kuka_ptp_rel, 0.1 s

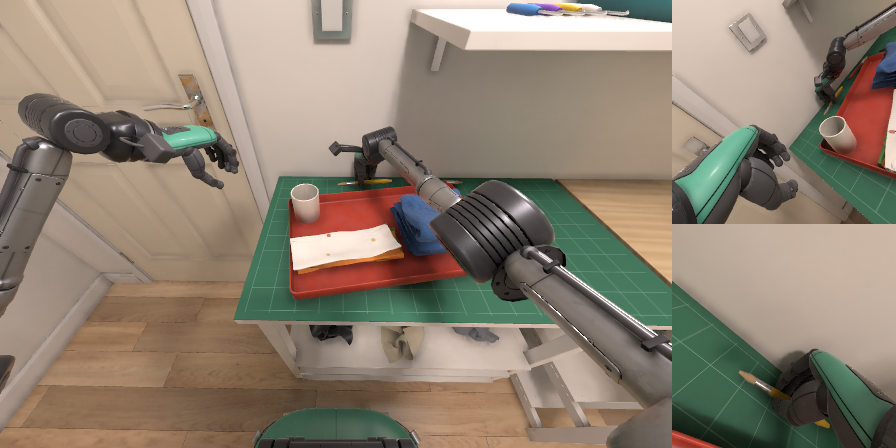R joints 82 -5 -41 19 26 -48 17, 773 -77 17, 4 0 -100, 100 7 4, 9, tips 15 34 125, 21 58 126, 3 60 125, -13 64 122, -28 55 110. L joints 39 46 -8 118 56 -76 6, 559 230 187, 24 -11 -96, -88 40 -26, 27, tips 15 -26 124, 21 -68 125, 4 -68 125, -13 -68 122, -27 -70 109. Torso joints 191. Base. Head 0 36. Camera 170 0 456, 68 0 -73, 0 -100 0

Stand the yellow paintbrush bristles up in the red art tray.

R: PTP_REL {A1 0.24, A2 0.80, A3 -1.68, A4 1.26, A5 1.43, A6 -0.68, A7 0.60}
R: GRIP(0.0)
L: GRIP(27.1)
